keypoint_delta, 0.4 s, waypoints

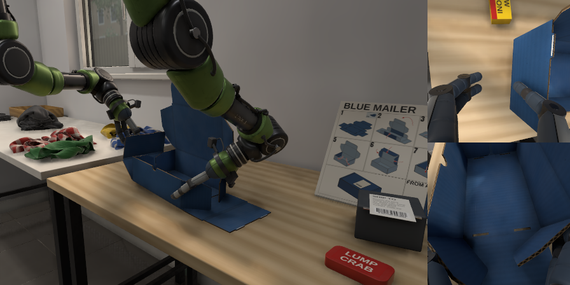R -25 294 773, -45 73 51, 76 2 65, 126, tips 0 -93 133, 12 93 134, -12 94 136. L -273 219 1014, 32 94 11, 65 -13 -75, 54, tips 0 34 145, 12 -37 147, -12 -37 147. Base. Camera 330, 0 21 98, 100 -1 0

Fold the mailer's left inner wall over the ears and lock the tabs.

R499501502500499499500499499t500503502i500496503m500500500 L539492447519491500511496514t500509500i500500500m500500500 B500500500
